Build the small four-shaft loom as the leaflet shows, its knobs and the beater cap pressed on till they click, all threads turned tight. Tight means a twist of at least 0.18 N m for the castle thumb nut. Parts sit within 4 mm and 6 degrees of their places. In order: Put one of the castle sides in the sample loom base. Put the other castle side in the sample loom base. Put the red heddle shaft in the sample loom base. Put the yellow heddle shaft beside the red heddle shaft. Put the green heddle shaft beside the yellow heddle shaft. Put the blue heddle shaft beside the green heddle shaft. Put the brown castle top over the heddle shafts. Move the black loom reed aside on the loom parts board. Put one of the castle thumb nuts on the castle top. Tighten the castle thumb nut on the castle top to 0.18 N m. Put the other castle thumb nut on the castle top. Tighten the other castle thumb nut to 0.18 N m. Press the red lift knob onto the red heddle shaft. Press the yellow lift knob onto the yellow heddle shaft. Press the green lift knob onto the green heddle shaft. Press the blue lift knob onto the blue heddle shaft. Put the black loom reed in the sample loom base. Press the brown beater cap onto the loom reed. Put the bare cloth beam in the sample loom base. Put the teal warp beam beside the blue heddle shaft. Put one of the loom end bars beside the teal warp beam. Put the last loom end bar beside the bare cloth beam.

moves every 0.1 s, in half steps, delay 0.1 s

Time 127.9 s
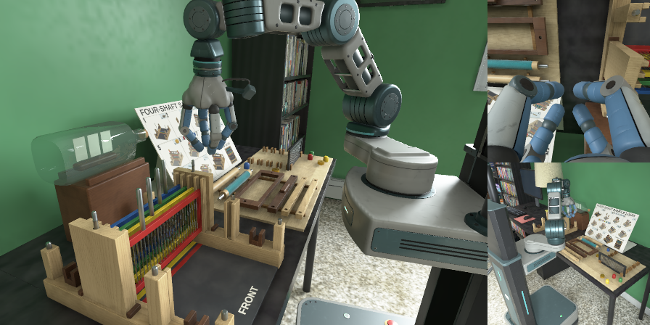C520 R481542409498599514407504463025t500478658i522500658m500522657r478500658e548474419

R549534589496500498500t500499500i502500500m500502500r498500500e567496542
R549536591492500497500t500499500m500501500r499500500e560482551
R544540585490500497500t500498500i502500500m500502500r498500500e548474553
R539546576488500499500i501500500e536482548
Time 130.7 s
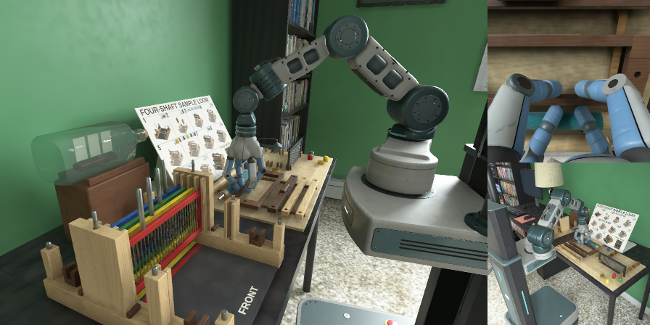C520 R502585446500600500407500463030t500475658i524500658m500525657r475500658e562479440

R500510500
hold
hold
Rt500505500i495500500m500497501r505500500
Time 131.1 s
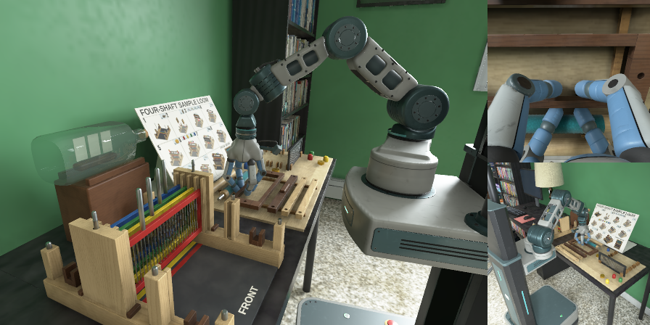C520 R502586446500600500407500463029t500475658i524500658m500523657r476500657e562480440

Rt500512500i488500500m500490501r512500500
Rt500508500i493500500m500494501r507500500
Rt500507495i487500493m500488493r513500493
Rt500519486i469500477m500469477r531500477
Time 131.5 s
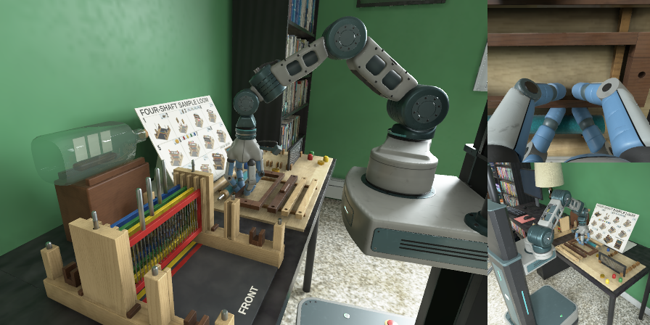C520 R502586446500600500407500463019t500481659i519500659m500520659r480500659e562480440

Rt500530476i455500460m500456460r545500460
Rt500530478i456500461m500457462
Rm500458463r542500463
Rt500528480
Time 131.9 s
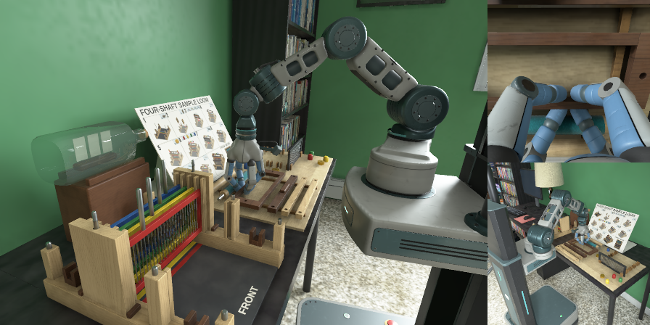C520 R502586446500600500407500463014t500483655i517500656m500517655r484500656e562480440

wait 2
R500482500
R500462500
R498434498
R497414494
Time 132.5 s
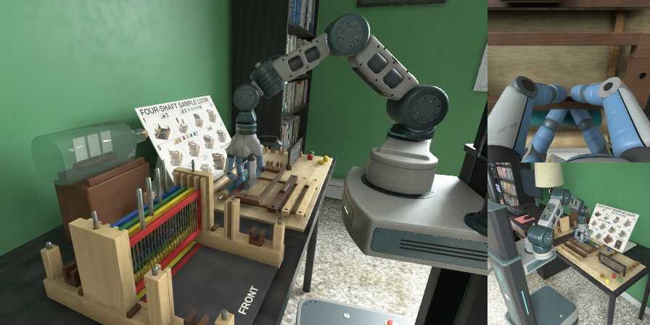C520 R502581446500600500407500463014t500483655i517500656m500517655r484500656e563478440

R495404489
R492406483e523476491
R485412476
R482418470
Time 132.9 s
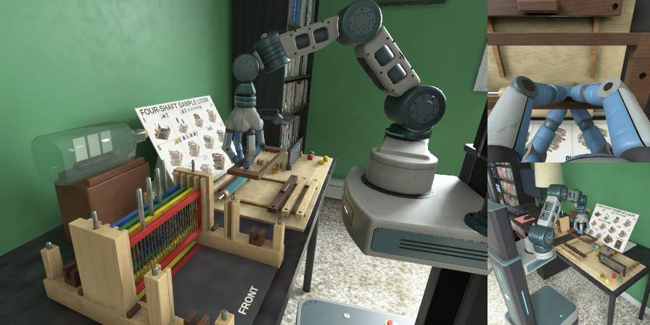C520 R501561443500600500407500463014t500483655i517500656m500517655r484500656e568471439

R477428462
R475436457
R470442449
R465450442
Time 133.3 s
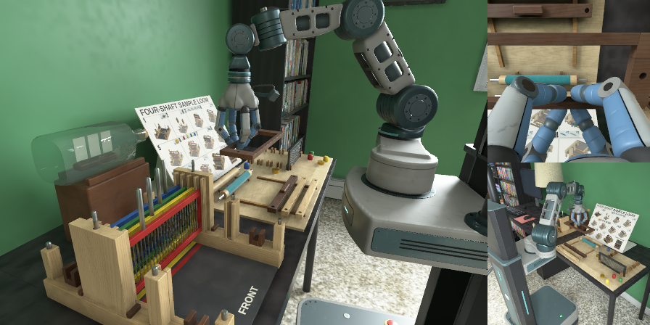C520 R496546434500600500407500463014t500483655i517500656m500517655r484500656e568468437

R462458434
R459464428
R457472423t500527481e449518474
R452480417e442526469
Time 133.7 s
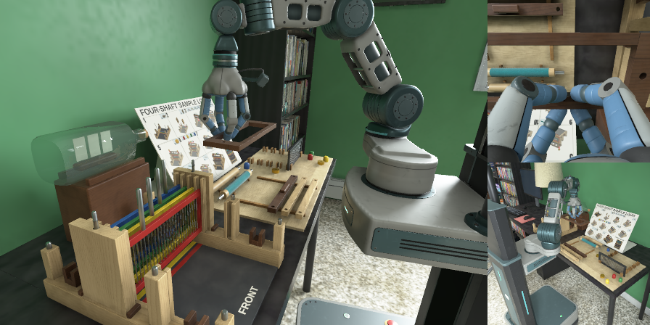C520 R487537420500600500407500463014t500483655i517500656m500517655r484500656e560468434

R449486409
R444490404
R444494402
R444494402
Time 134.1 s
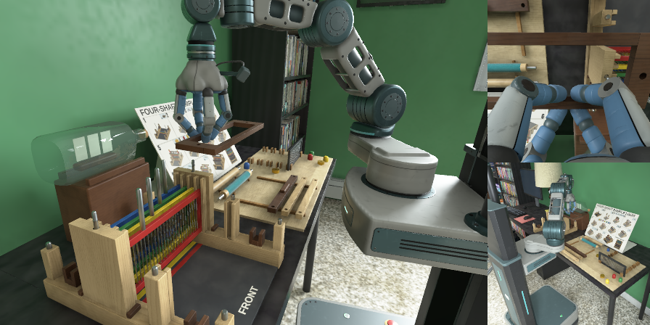C520 R476534401500600500407500463014t500483655i517500656m500516655r484500656e546473426

R444494402
R444494402
R444494402
R444494400
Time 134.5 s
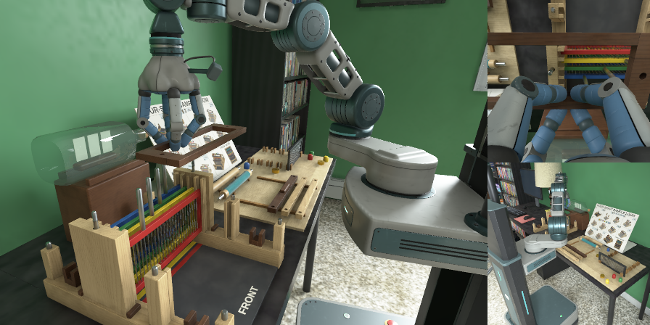C520 R464533380501600500407501463014t500483655i517500656m500516655r484500656e530477414

R446494400
R448498403
R459510422e464474430
R471524445e480476448
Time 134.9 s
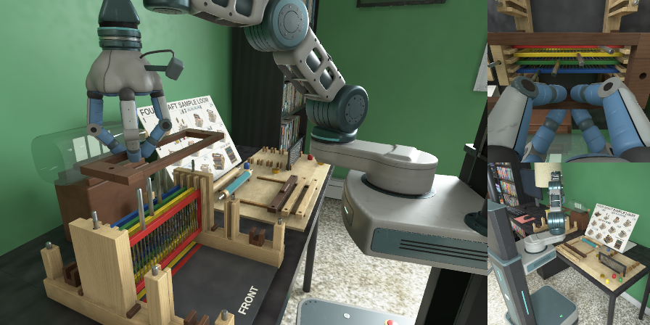C520 R452532360501600500407501463014t500483655i517500656m500516655r484500656e515478398

R487530471
R495532491
R498518498
R500506500
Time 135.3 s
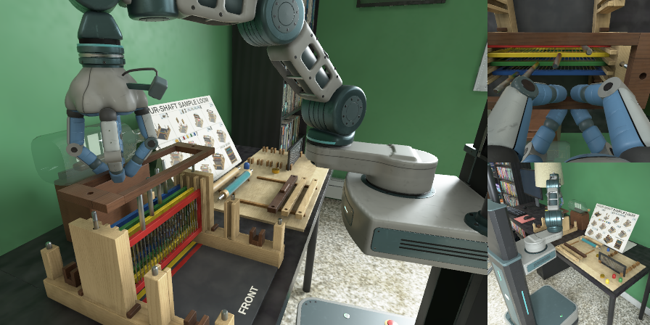C520 R449539354500600500407500463014t500483655i517500656m500516655r484500656e512476391

R500500500t500527482i457499461r542499463
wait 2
R500502500
R500506502
R500510502498500498500
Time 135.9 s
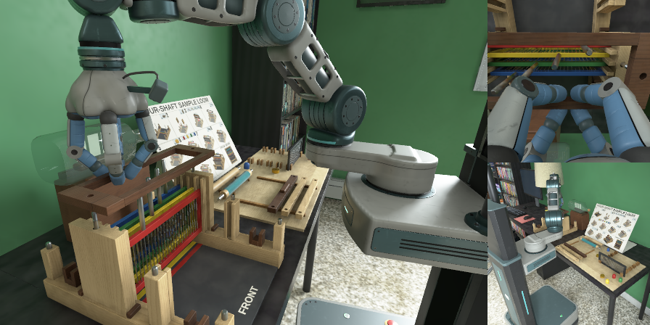C520 R449539354500600500407500463014t500483655i517500656m500516655r484500656e512476391

R500510502
R500510502
R502512500
R500512500
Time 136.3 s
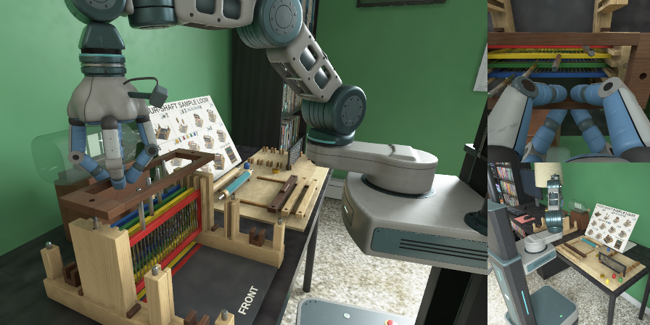C520 R449541355501600499407500463014t500483655i517500656m500516655r484500656e511476392

R500512502
R500510500
R500510500
R500512500
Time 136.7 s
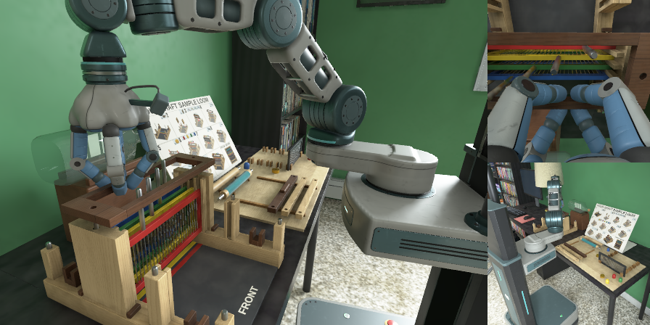C520 R449544355501600499407500463014t500483655i517500656m500516655r484500656e511477392

R500512500
R500510500
R500510500
R500510500
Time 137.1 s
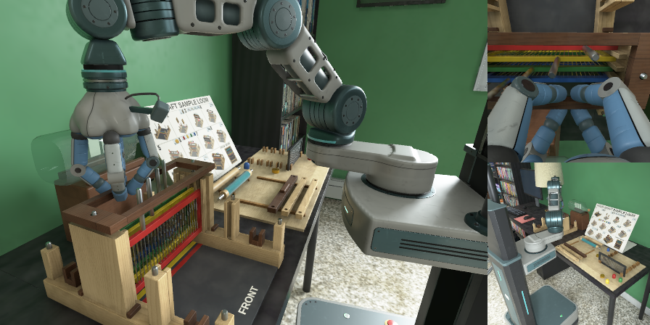C520 R449546354501600499407500463014t500483655i517500656m500516655r484500656e511478392

R500510502
R500508502i457499460m501458462r542499462
hold
hold
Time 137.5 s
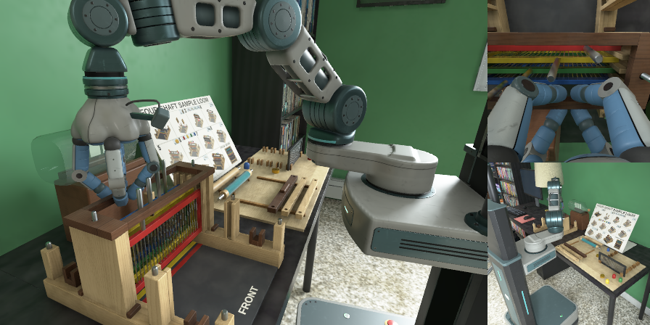C520 R449549355501600499407500463014t500483655i517500656m500516655r484500655e511478392

R500502500t500520488i464499473m500466474r534499474
Rt500507497i486500493m500487493r513500493
Rt500499500i501500500m500501500r499500500
Rt500497500i503500500m500503500r497500500
Rt500496500i504500500m500504500r496500500
Rt500492501i508500500m500508500r492500500
Rt500490502i510500501m500509501r490500501
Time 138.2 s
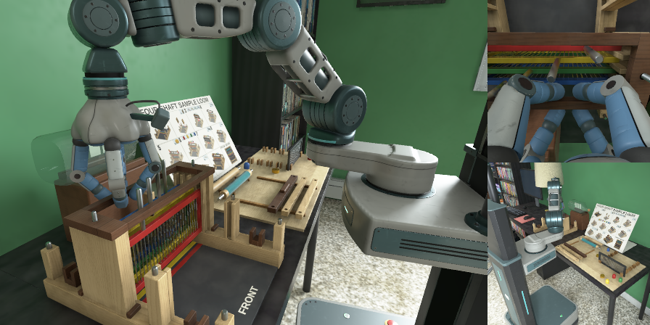C520 R449549355501600499407500463023t500479656i521500656m500521656r479500656e511478392

Rt500494501i507500500r493500501
Rt500498501i503500501m500503501r497500501
R500498500
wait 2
R500496500
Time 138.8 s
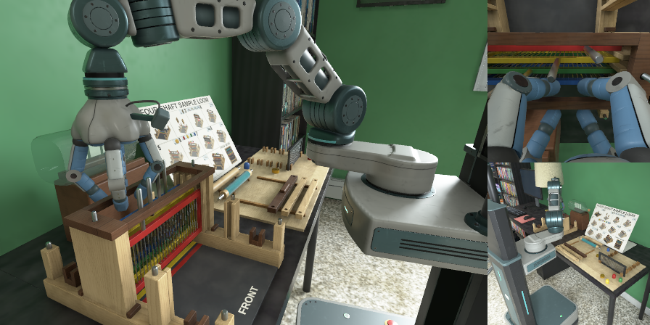C520 R449549355501600499407500463038t500471657i529500658m500529657r471500657e511478392

R502484500
R502466502
R505444507
R508430515
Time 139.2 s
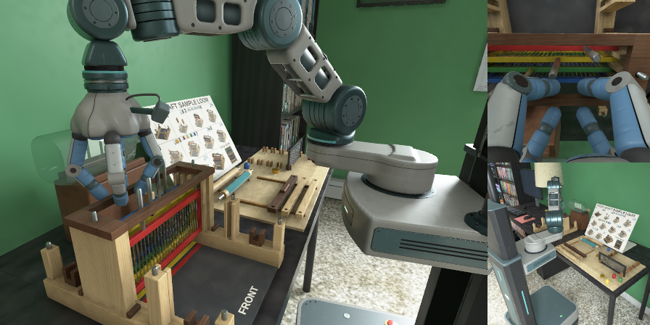C520 R450545355500600499407500463038t500471658i529500658m500529657r471500657e511477393

R517432526
R525446539
R535466556
R544484569t500501500i498500500m500499500r501500500e545478561
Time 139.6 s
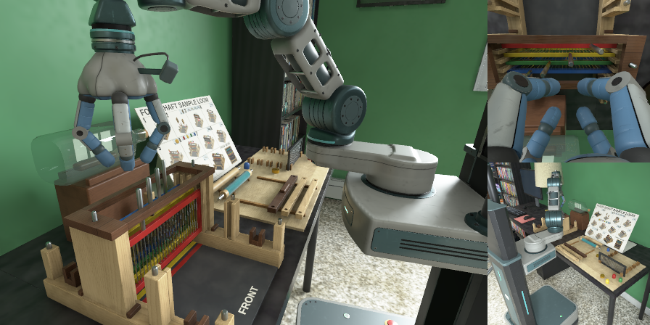C520 R453532360500600499407500463038t500471658i529500658m500529657r471500657e515471397

R552500583i499500500
R555512592
R557520592
R559520594t500501500i498500500m500499500r501500500
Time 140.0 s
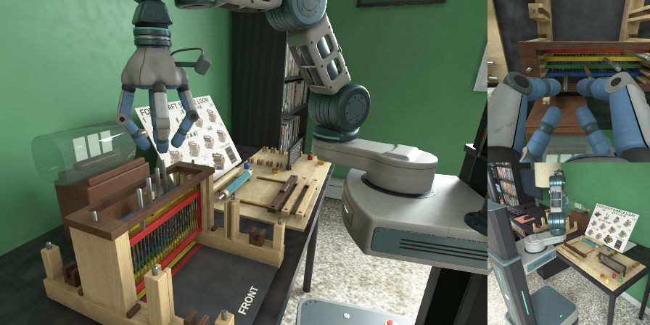C520 R463531377500600499407500463036t500472657i528500658m500528657r472500657e527466411

R560520596i499500500
R559520594
R557520594i501500500
R557520594i501500500
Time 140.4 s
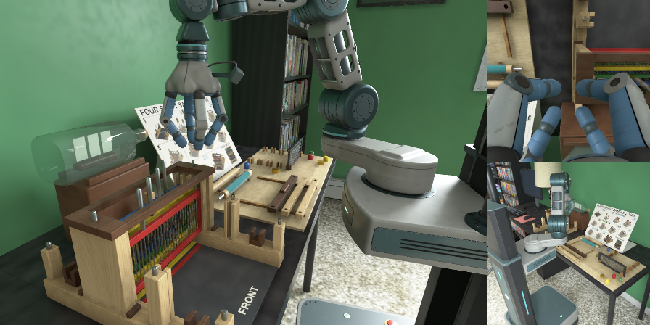C520 R476536397500600499407500463035t500473657i527500658m500527657r473500657e542460424

R557520594i500500499
R559520594i499500500
R559518594
R557518594t500501500i499500500r501500500
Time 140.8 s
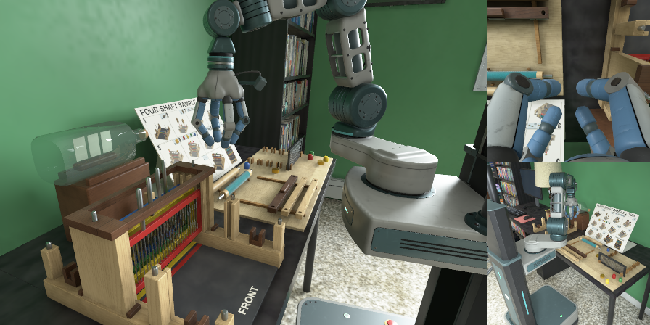C520 R489540416500600499407500463035t500473657i527500657m500527657r473500657e557457434

R557520594502500500500
R557520594
R557520594
R557520594
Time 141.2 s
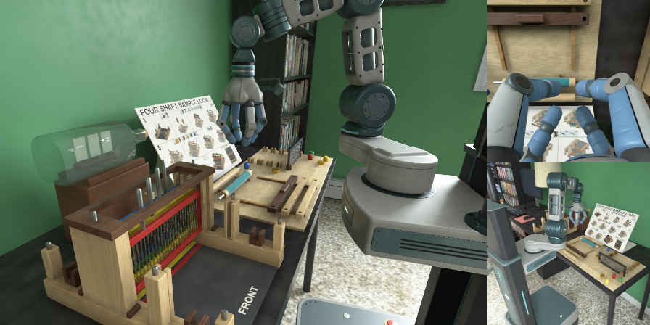C520 R501544436500600499407500463034t500474657i526500657m500527657r474500657e569455440

R559520594m500499500
R559520594
R559520594e536506518
R557520594e533508520
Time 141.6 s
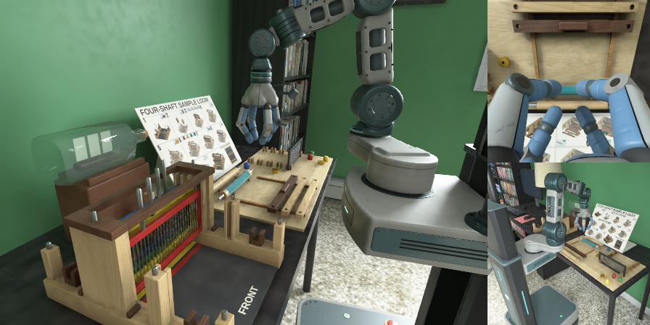C520 R514549457500600499407500463033t500474657i526500657m500526657r474500657e579455444

R559520594
R557520594
R557520594
R557520594
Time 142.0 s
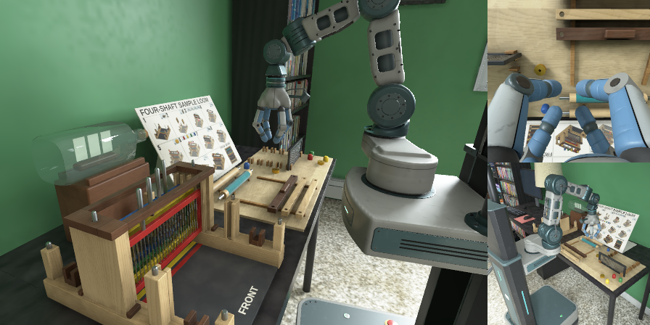C520 R526553477500600499407500463033t500474657i526500657m500526657r474500657e585456449

R557520594t500505498i493500497m500493497r507500497
R557520594t500501500i499500500m500500501r501500500
R559520594t500506498i491500497m500492497r509500497
R557520594t500498501i503500501m500503501r497500501
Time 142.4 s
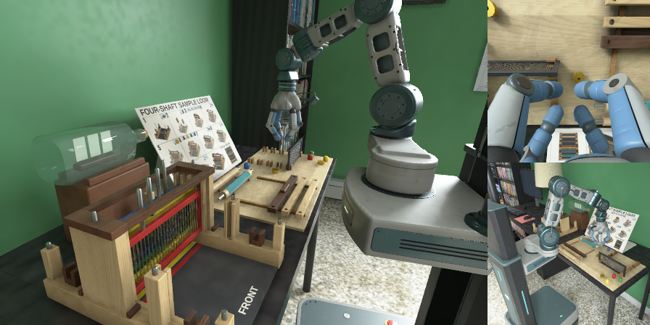C520 R539557497500600499407500463027t500477656i523500656m500523656r477500656e587458455

R555520590t500498501i502500501m500502501r498500501
R552518584i504500502r496500502
R540514566
R525508541
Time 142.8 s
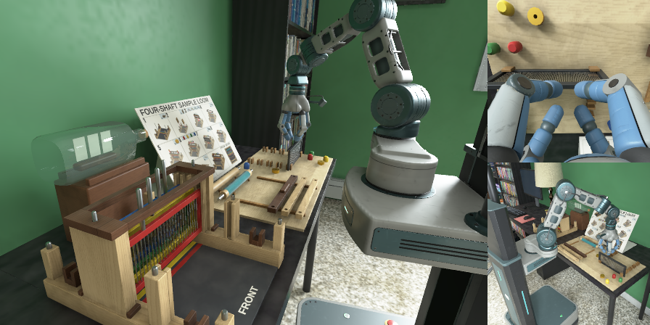C520 R551562516500600499407500463030t500475657i524500657m500524657r476500657e588462465

R512504519
hold
hold
hold
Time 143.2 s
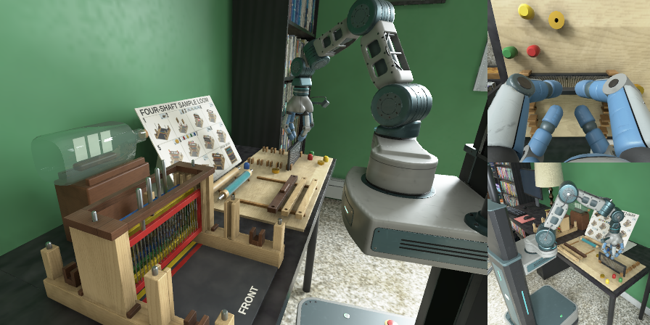C520 R555563521500600499407500463030t500475658i525500657m500525657r475500657e588463468

hold
R498514498502502500500
R496528498
R496536498
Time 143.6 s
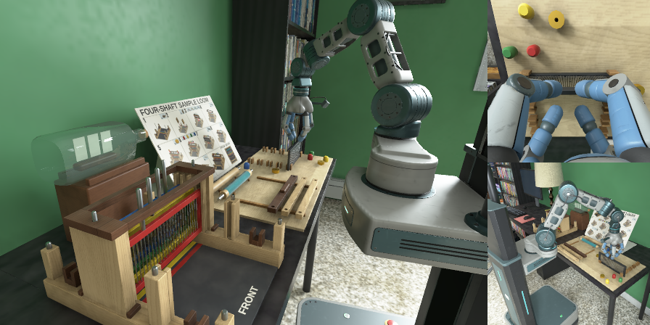C520 R555564521500600500407500463030t500475658i525500657m500525657r475500657e588463468

R498532500t500506500i494500500m500494500r506500500e499514510
R500520500t500512500i488500500m500488500r512500500
R502508500t500509500i491500500m500491500r509500500
Rt500509495i486500493m500486493r514500493
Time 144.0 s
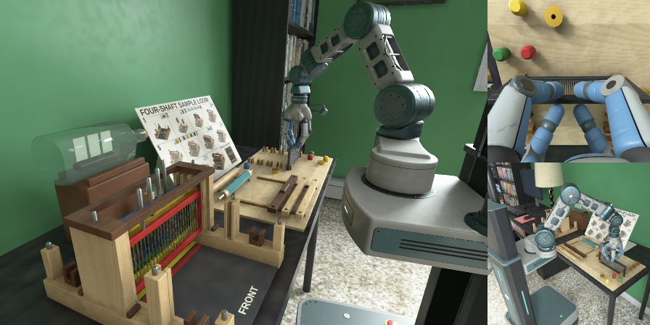C520 R554570521500600500407500464020t500481658i520500658m500520658r480500658e587466470

Rt500520487i470500479m500470479r531500479
Rt500530477i457500462m500457462r544500462
Rt500530477i456500460m500457461r544500460
Rt500529478i457500461r543500461
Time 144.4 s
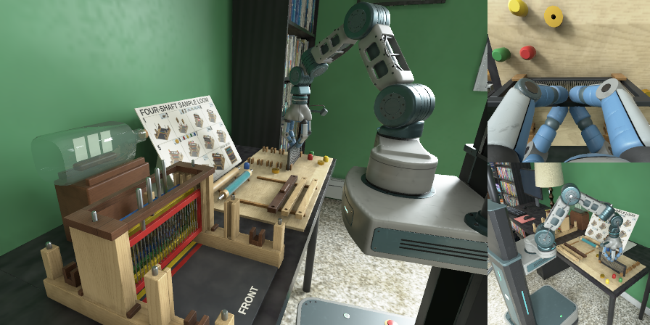C520 R554571521500600500407500464009t500486655i514500656m500514656r486500656e587466470

Ri458500462m500458462
Rt500528479
R500494500
R500484498
R500466498
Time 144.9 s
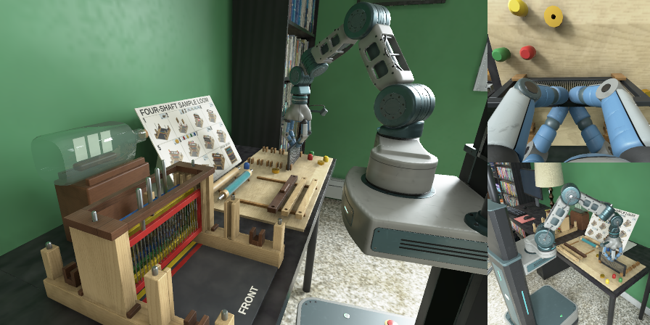C520 R554570521500600500407500464008t500486655i514500655m500514655r486500656e587466470

R498446500
R485452508
R462484517
R454510519500500500500
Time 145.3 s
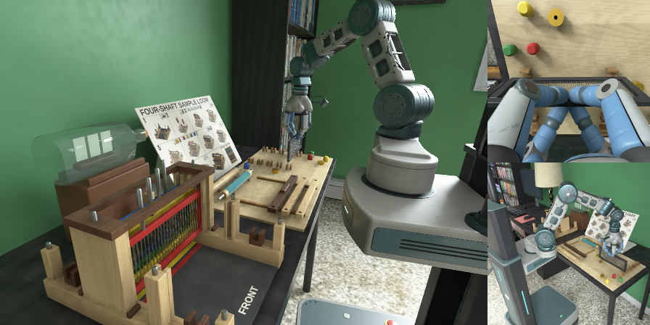C520 R553561522500600501407500464008t500486655i514500655m500514655r486500656e588463468

R464516516
R481510508
hold
R496500500
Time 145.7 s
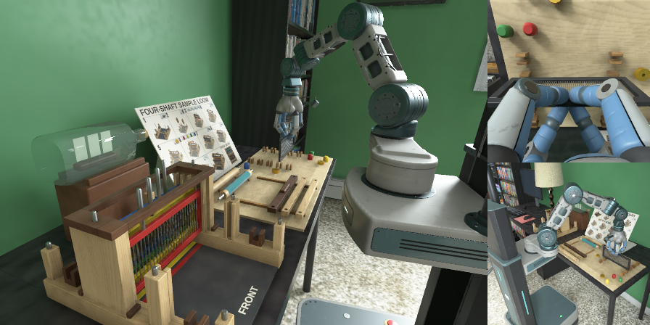C520 R546564525500600500407500464008t500486655i514500655m500514655r486500656e582466471

hold
hold
R500502500500500502500
R500506500500500504500
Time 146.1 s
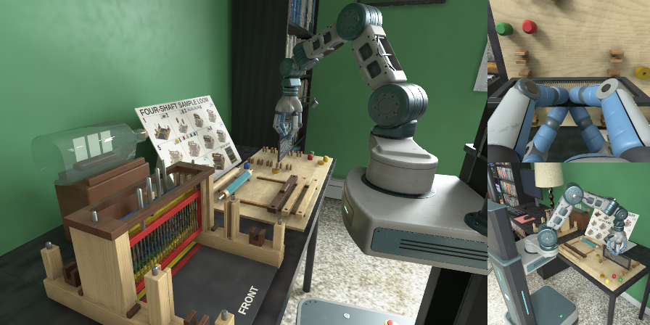C520 R545564525500600501407500464008t500486655i514500655m500514655r486500656e582466472

hold
Rt500528481r543500461
hold
hold
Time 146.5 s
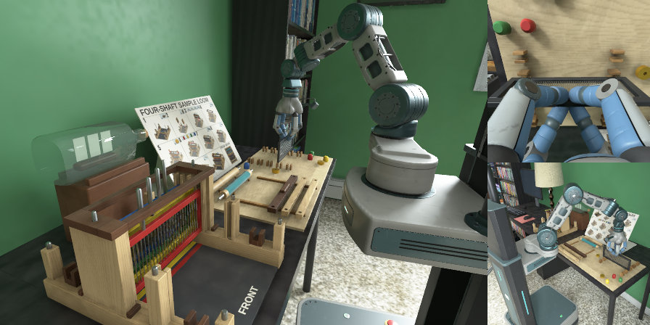C520 R545565525498600501407499464008t500486655i514500655m500514655r486500656e583466472

R500502498
R500506498
R500510498500498500500
R500510500
R500512500
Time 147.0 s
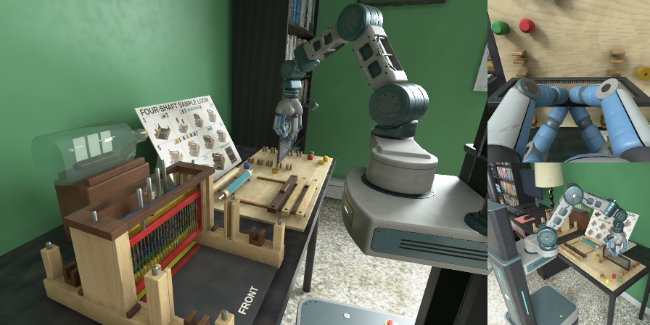C520 R545566525498600501407499463008t500486655i514500655m500514655r486500656e582467472

R500512500
R500512500
R500510500
R500510498
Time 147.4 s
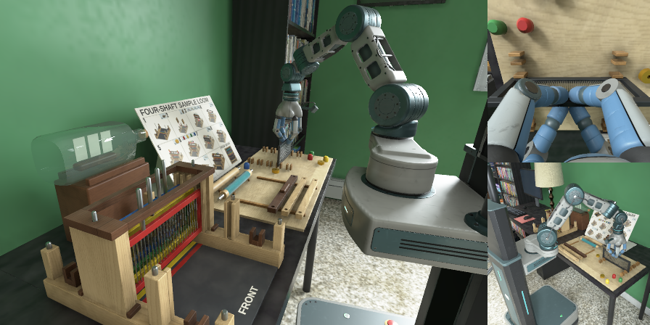C520 R545568525498600501407499463008t500486655i514500655m500514655r486500656e582467473

R500510498
R500510500
R500508500
R500504500
